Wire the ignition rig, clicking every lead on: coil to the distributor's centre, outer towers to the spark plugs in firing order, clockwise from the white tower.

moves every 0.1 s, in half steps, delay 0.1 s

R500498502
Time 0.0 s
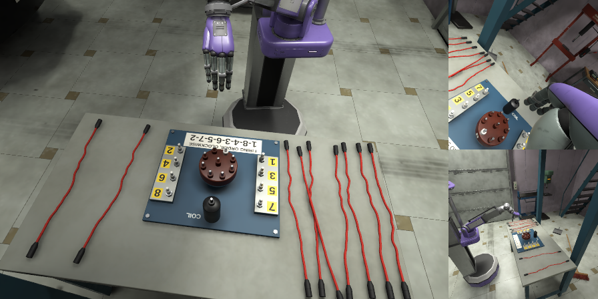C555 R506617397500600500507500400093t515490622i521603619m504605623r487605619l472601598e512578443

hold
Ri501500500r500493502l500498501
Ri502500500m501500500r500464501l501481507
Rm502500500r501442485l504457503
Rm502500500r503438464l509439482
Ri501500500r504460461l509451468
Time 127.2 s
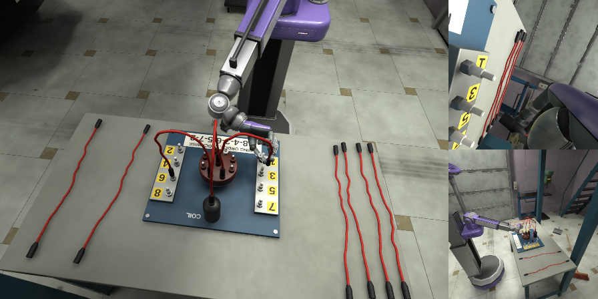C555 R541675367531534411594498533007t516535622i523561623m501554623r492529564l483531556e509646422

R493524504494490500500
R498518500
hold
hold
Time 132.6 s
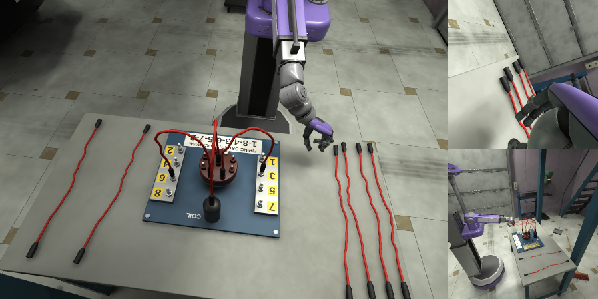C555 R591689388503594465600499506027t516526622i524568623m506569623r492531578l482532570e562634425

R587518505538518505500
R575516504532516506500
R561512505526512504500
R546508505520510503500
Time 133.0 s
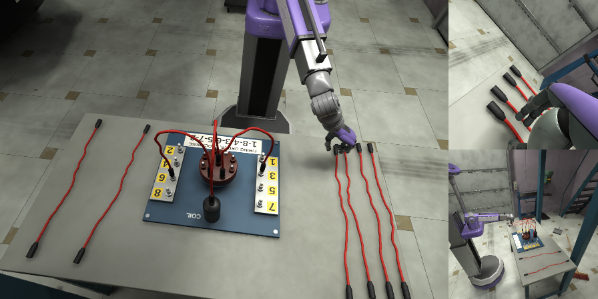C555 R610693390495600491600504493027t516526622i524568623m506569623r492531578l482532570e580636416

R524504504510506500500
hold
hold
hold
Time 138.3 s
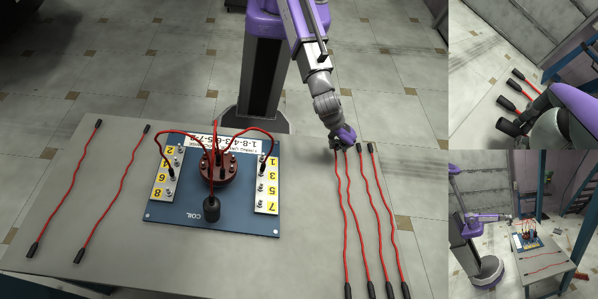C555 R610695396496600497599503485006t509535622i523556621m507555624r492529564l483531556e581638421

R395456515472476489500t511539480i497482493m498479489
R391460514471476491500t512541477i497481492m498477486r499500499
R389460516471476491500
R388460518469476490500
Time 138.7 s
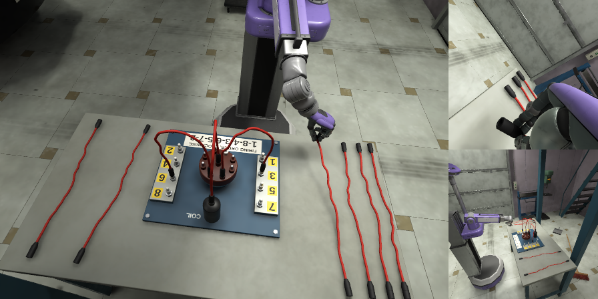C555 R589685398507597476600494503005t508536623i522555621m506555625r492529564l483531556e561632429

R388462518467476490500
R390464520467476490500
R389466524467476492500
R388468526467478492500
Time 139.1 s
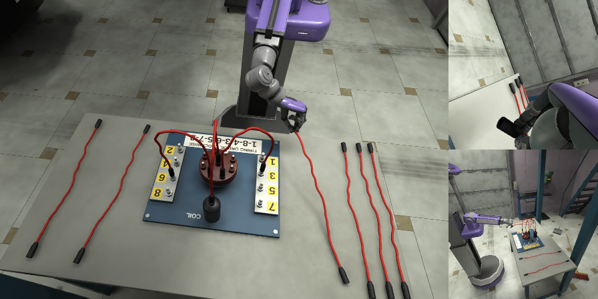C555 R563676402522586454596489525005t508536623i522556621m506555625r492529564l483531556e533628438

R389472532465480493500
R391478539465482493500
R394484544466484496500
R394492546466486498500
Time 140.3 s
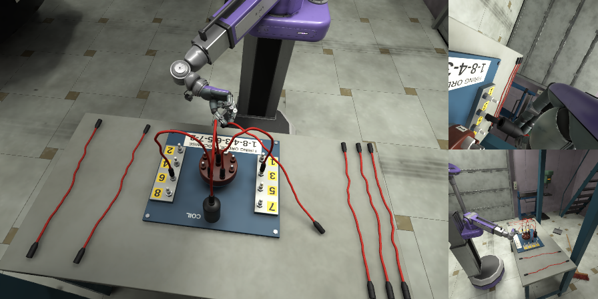C555 R508668395528533410595503531005t508536622i522555621m506555625r492529564l483531556e485639450

R446492410477520492500
R447492413479520493500
R454496421481518493500
R462500431485516494500
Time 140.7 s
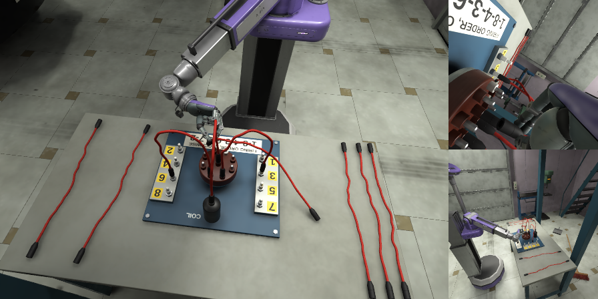C555 R497666376517517403598501518005t508536623i522555621m506555625r492529564l483531556e477645438

R470508445489512495500
R483520461492508498500
R493520478
R498510491
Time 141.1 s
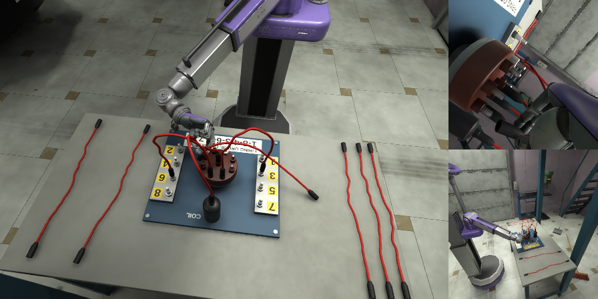C555 R491669365511509401599500511002t508536622i521550620m506555625r492529564l483531556e473651430

R500500498500502498500t511535481i500495498m498477488
Rt509523487i500496498m498481490
R501498502500500500500t508524486m498480489r500501500l501500502
Rt508526485i497494497m498477488
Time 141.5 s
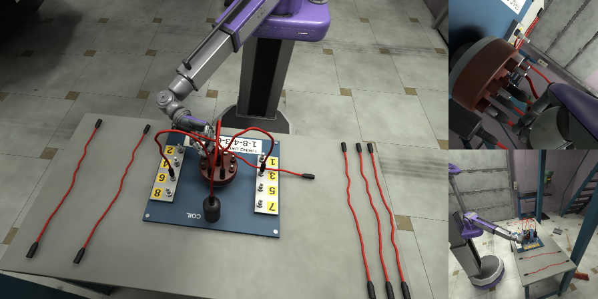C555 R491669364510509401600500510000t512548619i522544618m507554624r492529564l483531556e474653429

Rt508527484i498493496
Rt508528483i498493496m497476487r500500499
Rt509529482i498491496m497475486l501500500
Rt510530481m497475485r500500498
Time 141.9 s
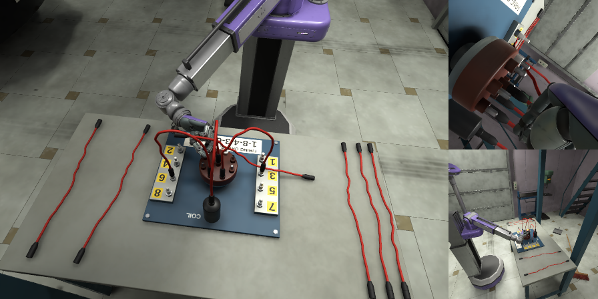C555 R491669365510509401600500510000t510548619i520545617m506554625r492529565l483531557e474653429

hold
hold
hold
hold
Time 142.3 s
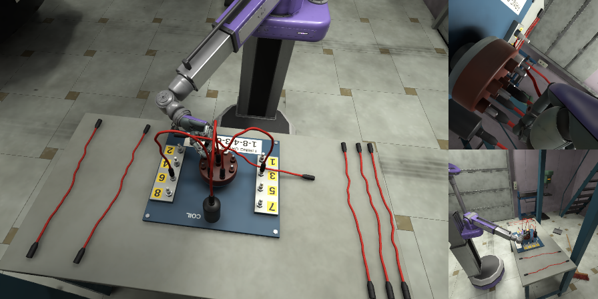C555 R491669365510509401600500510000t511549620i521544617m507554626r492529564l483531557e474653429

hold
hold
hold
hold
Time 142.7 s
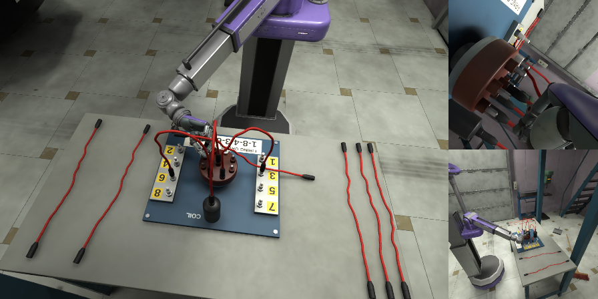C555 R491669365510509401600500510000t511549620i521544617m507554626r492529564l483531557e474653429

hold
hold
hold
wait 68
R498496516
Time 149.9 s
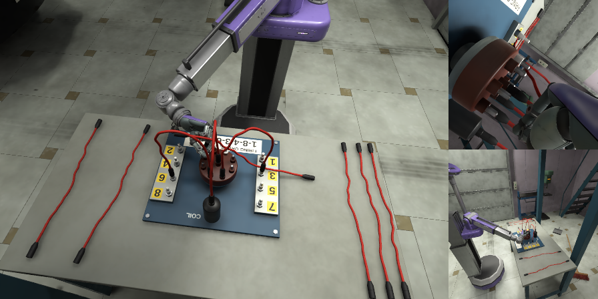C555 R491669365510509401600500510000t511549620i521544617m507554626r492529564l483531557e474653429

R497494528
R498496524
hold
hold
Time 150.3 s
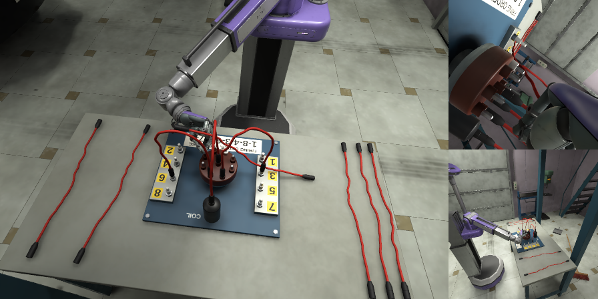C555 R491669369510509401600500510000t511549620i521544617m507554626r492529564l483531557e473652433

hold
hold
hold
hold
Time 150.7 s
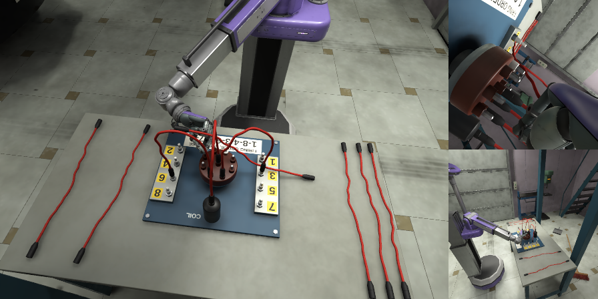C555 R490669368510509401600500510000t511549620i521544617m507554626r492529564l483531557e473652433

hold
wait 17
R498496534500502500500
R495496571500504502500
R494498591500506502500
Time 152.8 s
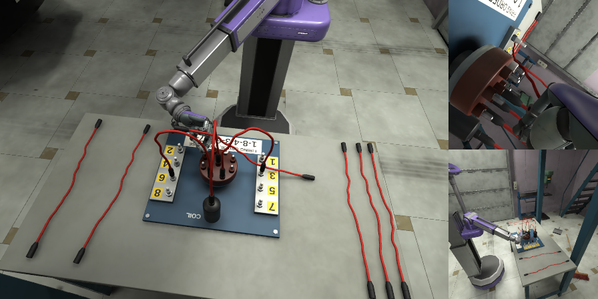C555 R490669371509509401600500509000t511549620i521544617m507554626r492529564l483531557e474652435

R495502594500508500500
R500510593502508499500
R502518593508508500500
R503528589516510500500
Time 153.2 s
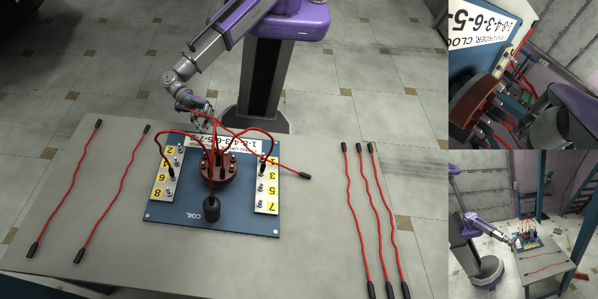C555 R489670390504509401600500504000t511549620i521544617m507554626r492529564l483531557e476652454

R505536580521510499500
R506536557523506499500
R505530536521504499500
R505528528521504499500
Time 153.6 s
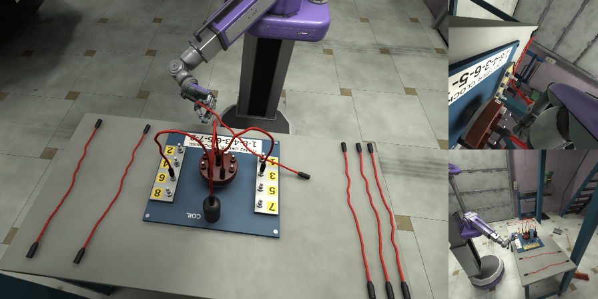C555 R489678408497524403600500497000t511549620i521544617m507554626r492529564l483531557e481652470

R506530526521504499500
R508536525527504499500
R509542523533506498500
R506536516531506499500
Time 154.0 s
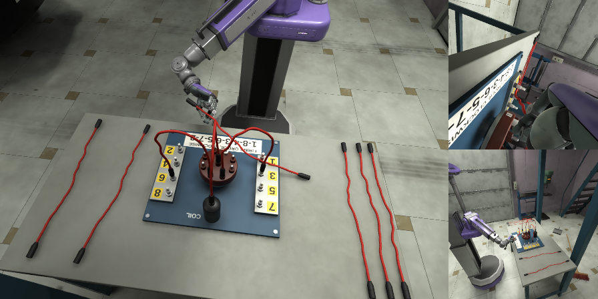C555 R490685413495538408600500494000t511549620i521544617m507554626r492529564l483531557e483652473

R504524507523504498500
R503518503519504497500
R503516503521504499500
R503516503527502499500
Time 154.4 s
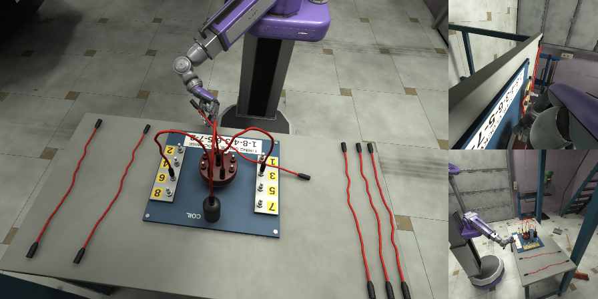C555 R491692415492554416600500490000t511549620i521544617m507554626r492529564l483531557e485651472

R501516502534502496500
R499514498536500495500
R499512496538500495500
R501510496538500497500
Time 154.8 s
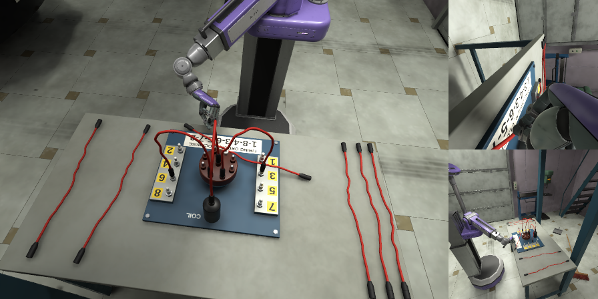C555 R492696416492572431599500489000t511549620i521544617m507554626r492529564l483531557e485647466

R501506496536500497500t505505498i502504502m499492495
R499504496536500495500t505503499i503505502m499494496r499499497l500500498
R499502496536500495500t505499499i503506502m499495497r499499498l500500499
R500500494538500495500t504498500i502506502m499495498r499501500l501500503
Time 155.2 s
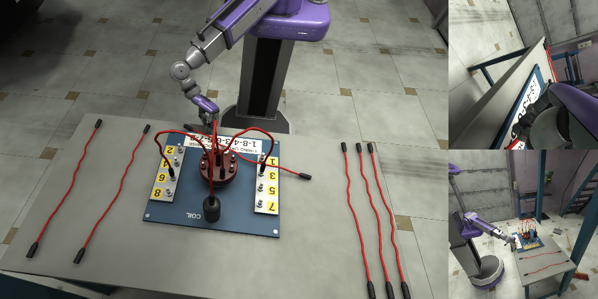C555 R492699416495590457599500489000t512548620i523546618m507556625r492529563l483531556e483643452

R500498494536500497500t503496501i502506502m499496499r500501506l501500508
R500498498523500498500t503498500m499496498r500501508l501501509
R500498500t503500500i502504501m499496498
Ri501500500m500496498
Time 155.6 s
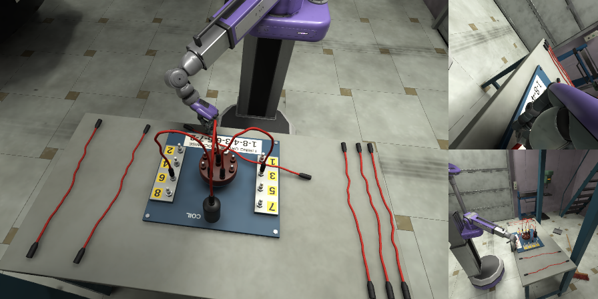C555 R492699416497597476599500489000t513545620i525552620m506554625r492529570l483531562e481642445

Rr500500499
Ri500499500l500500501
Rt501502499
R502500500
R504500501i499499499l501500500
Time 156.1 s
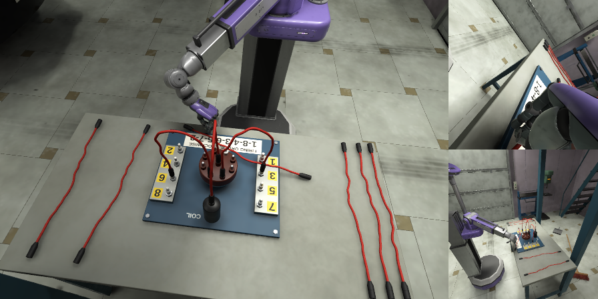C555 R492699416497597476599500489000t514545620i526551620m506554624r492530571l483531564e481642445

Rt501502500
hold
Ri499499500m500496498
hold
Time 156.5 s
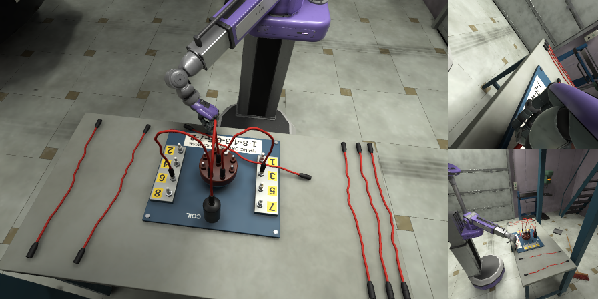C555 R492699416497597476599500489000t514545620i525552620m506554624r492530571l483531563e482642445

R510496500500496502500t501501500i500500501m500498499l500500501
R531492501499490504500t501493501i501506502m500505500r499501502l500500502
R555488501499484506500t501484501i501513502m500513500r499501503
R576484500498478508500t500482501i501515502m500515499l500500502
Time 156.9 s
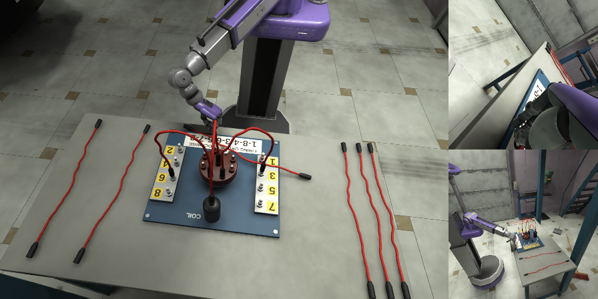C555 R498698416496597475600503496004t515539621i526557622m506558624r492530573l483531565e488640444

R593484498498472508500i500511501r500501503l500501502
R606488497498466510500i498505500r500501503l500501502
R611490495497464512500t501498500i498502499m500501499l500501502
R615492494497464512500i498501500r500500502l500501505
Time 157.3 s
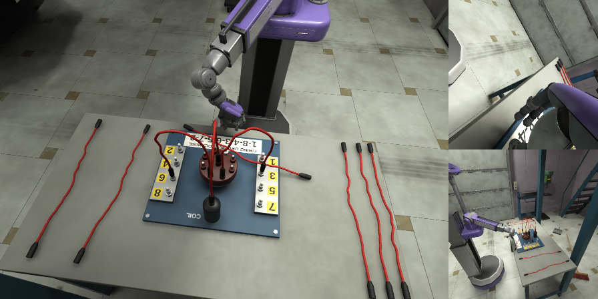C555 R517695415495596473598510516027t514527622i525568623m506569623r491531576l482532566e502637442

R617494494497464512500
R619496494498462510500l500500502
R619498493496460509500l500500501
R619498493495460511500
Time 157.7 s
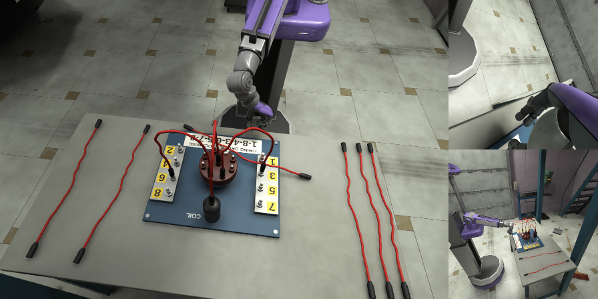C555 R542694414494595470589519541027t515526622i523568623m506569622r491531578l482532570e526634438

R619496493495462511500
R617496492495462511500
R615498494496462509500
R607498494498464510500
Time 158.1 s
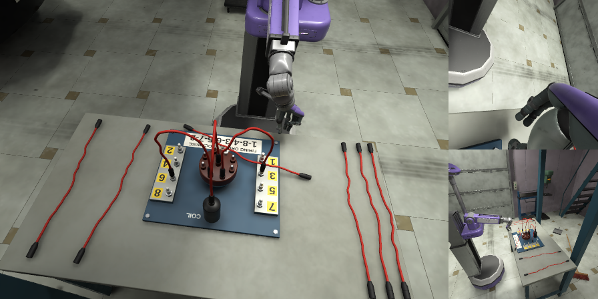C555 R567694412494593465571529564027t515526622i523568623m506569622r491531578l482532570e551632434

R594498495498468508500
R578500495496474507500
R552500497497482503500
R525498500
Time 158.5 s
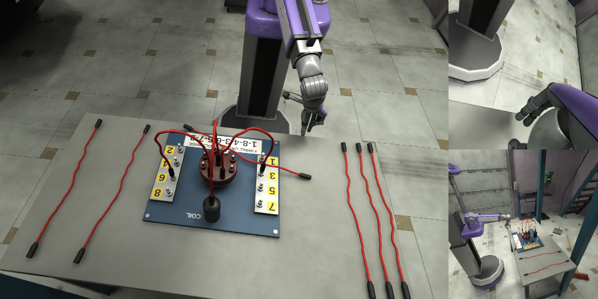C555 R586694411495592462554535577027t515526622i523568623m506569622r491531578l482532570e572631431

hold
hold
R498500500500500500500
hold
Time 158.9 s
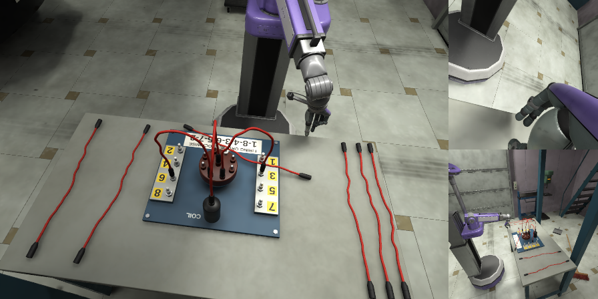C555 R588694411496592462552535578027t515526622i523568623m506569622r491531578l482532570e575631431

R498498501
hold
hold
R496498501
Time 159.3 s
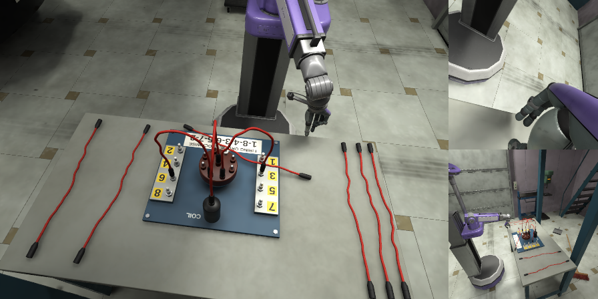C555 R588694411496592462552535578027t515526622i523568623m506569622r491531578l482532570e575631431

hold
R496496501
hold
hold
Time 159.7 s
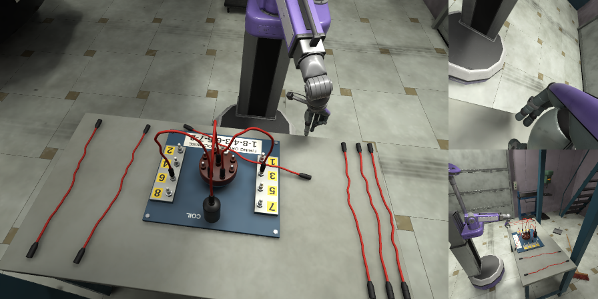C555 R587693411496592462552535578027t515526622i523568623m506569622r491531578l482532570e574631431

hold
B500496500
B500488500
B500478500
B500470500
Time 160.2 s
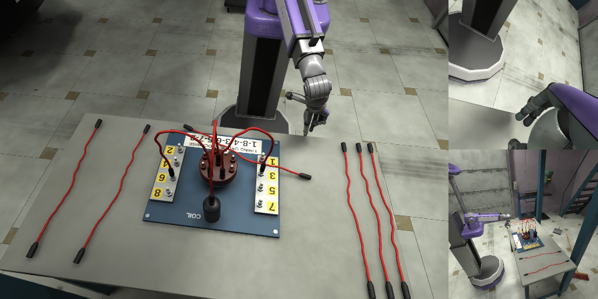C555 R584693411496592462552535578027t515526622i523568623m506569622r491531578l482532570e569631431

B500462500
R500500502 B501454500
B501447500
B500442500
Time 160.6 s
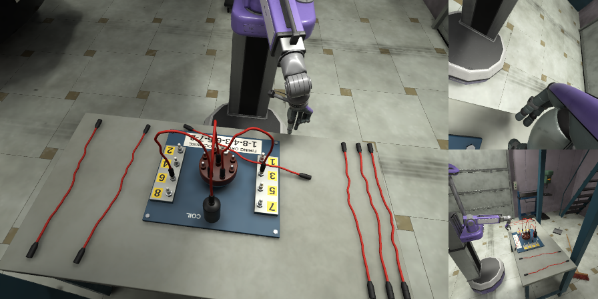C555 R569693413496592462552535578027t515526622i523568623m506569622r491531578l482532570e556631433

B500438500
B501435500
B501433500
B500432500
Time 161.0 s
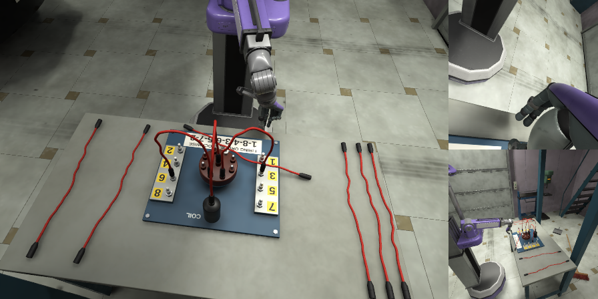C555 R542693416496592462552535578027t515526622i523568623m506569622r491531578l482532570e529631436

B500431501
B501434501
B501438500
B500442500
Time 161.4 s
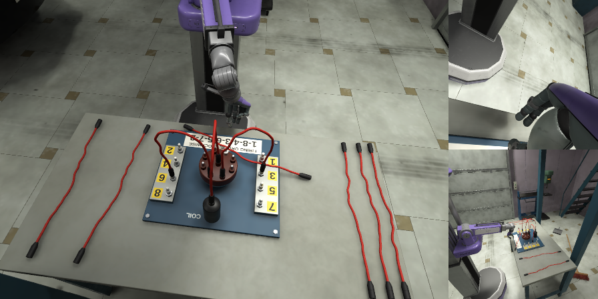C555 R509693420496592462552535578027t515526622i523568623m506569622r491531578l482532570e493631440

B500447500
B500453500
B500461500
B500468500
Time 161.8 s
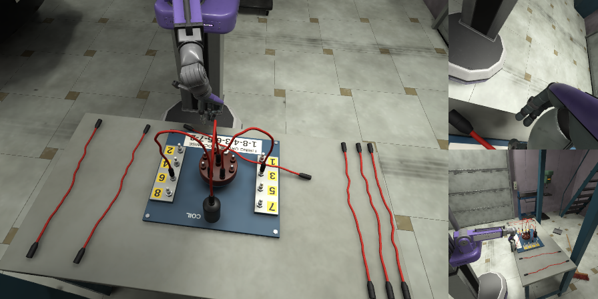C555 R489693422496592462552535578027t515526622i523568623m506569622r491531578l482532570e476631442

B500477500
B500486500
hold
hold
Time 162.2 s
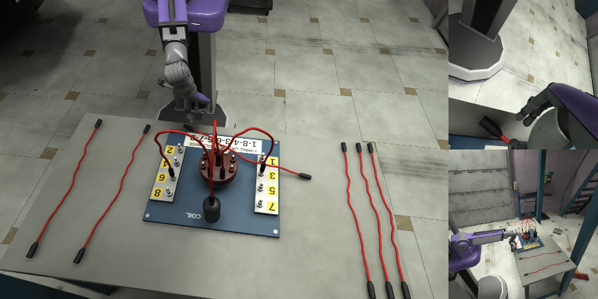C555 R478693423496592462552535578027t515526622i523568623m506569622r491531578l482532570e465631443

hold
hold
hold
R485518502498502501500
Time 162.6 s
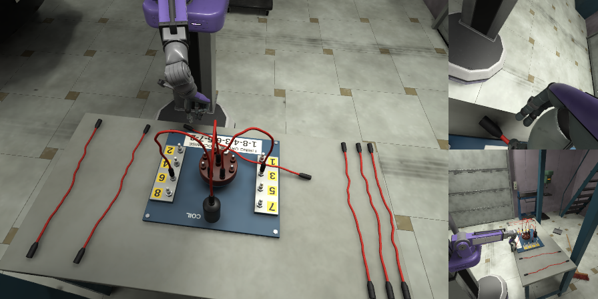C555 R478694423496592462552535578027t515526622i523568623m506569622r491531578l482532570e465631443

R475538502496506501500
R474546498
R483540492
R490530489
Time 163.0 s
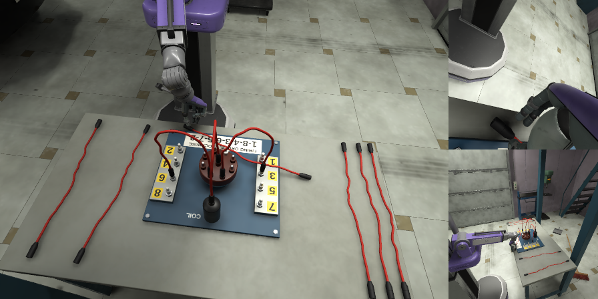C555 R475700423495592460554536576027t515526622i523568623m506569622r491531578l482532570e462636444

R495520495
R497510497
Ri501503500
hold
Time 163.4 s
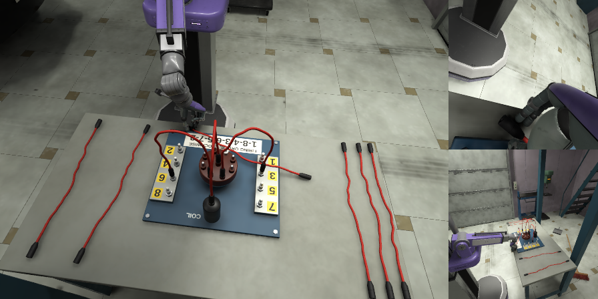C555 R474704422495592461554536576026t515526622i523566623m506569622r491531578l482532570e462640442

R497508495498500501500i502505500
Ri502505501
Rt500501500m500499500
Rt500504500i501501501m500496500
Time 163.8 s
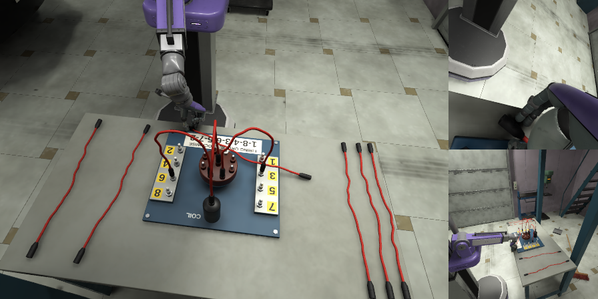C555 R474704422494592461554536576026t515526622i523566622m506569622r491531578l482532570e462640442

Ri501499500
Rt500504500i500498500m500496500
Rt500504500m500496500
Rm500496500
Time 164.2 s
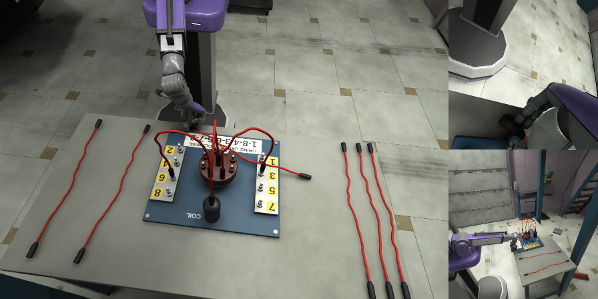C555 R474704421494592460554536576018t515530622i523562622m506564622r491531578l482532570e462640442

Rt500503500i501501501m500496500
Rt500504500m500496500
Rt500505500i501500500m500496500
Rt499500500i501504501m500496501
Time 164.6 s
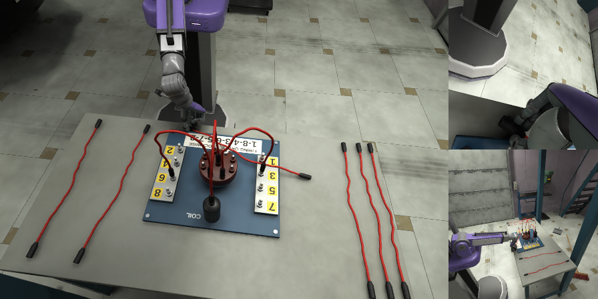C555 R474704421494591460554537576013t516532622i523561622m506559623r491531578l482532570e462640442

Rt500501499i500503500m500501500
Rt502517494i499494499m499493497r500500497l501500499
Rt504532484i498487496m499485491r500499496l501499497
Rt507542475i497481493m499480488r500499496l501499496
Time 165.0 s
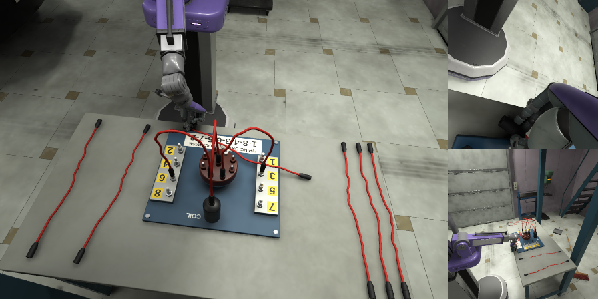C555 R473704421494591460554537576011t515533622i523559622m506558622r491531577l482532569e462640442

Ri497481493m498481489r500499496l502499496
Rm498481489r500499496l502500496
Rr500499496l501500496
Rt507541475i496480492m498479489r500499496l501499496
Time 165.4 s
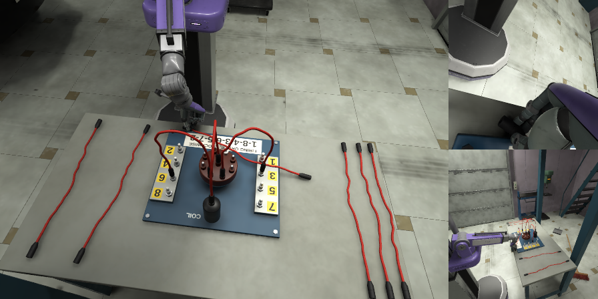C555 R473704421494591459554537576007t515535621i524558622m507556622r492530573l484531564e462640442

Rt507542475r500499496l500499496
Rt507543474i495480492m498478488r500499496
Rt507546473i492480491m498476487r500499496l500500498
Rm498476487
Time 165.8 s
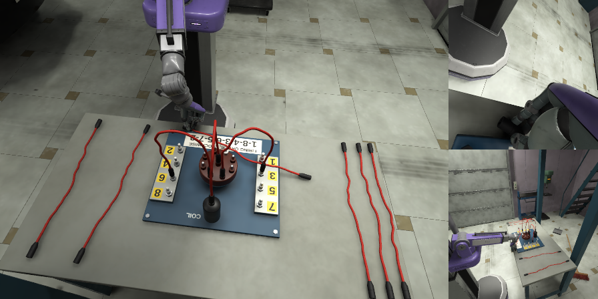C555 R473704421494591459554537576006t515535622i525556622m506555623r492529568l483530559e462640442

Rt505535482i496486495m499484492r500501500l500500502
Rt502513494i498499499m500500497r500502505l500501508
Rt500496499i500509501m501511499r500501506l499501507
Rt501493499i501511501m501512499r500500506
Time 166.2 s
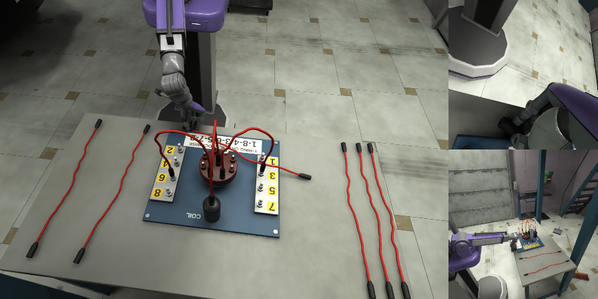C555 R473704421494591459554537576008t514534622i524558622m505557623r492530571l483530563e462640442

Rt501492500i500510501m501511500r499501504l500500502
Rt501493501i499511502m500505501r499502504l500502506
Rt500498501i499512502m500501501
Rt500501500i499513502m500500501l500501502
